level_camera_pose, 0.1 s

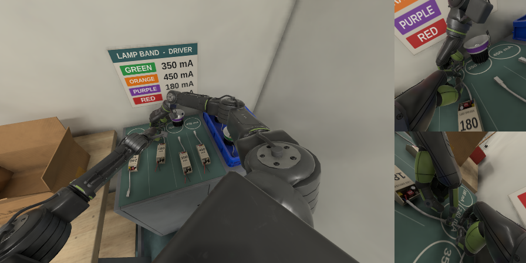R -223 545 537, -8 100 6, -97 -6 -23, 0, tips 14 35 106, 19 54 109, 6 45 63, -10 43 56, -22 42 51. L -198 542 439, 19 96 22, 26 17 -95, 0, tips 33 -78 95, 29 -110 121, 5 -40 64, -10 -38 59, -22 -37 54. Base. Head -47 47. Camera 1446, 0 73 69, 100 0 0
R444636384492600506403494477000t500500500i500500500m500500500r500500500l500500500 L451635360519596522526517405000t500500500i500500500m500500500r500500500l500500500 B500500500 E500500

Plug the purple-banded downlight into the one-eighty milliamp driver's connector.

R444637384493600506403494478000t505516489i504483487m500499501l501499501 L450639359519597515527510404000t501500501i495510503
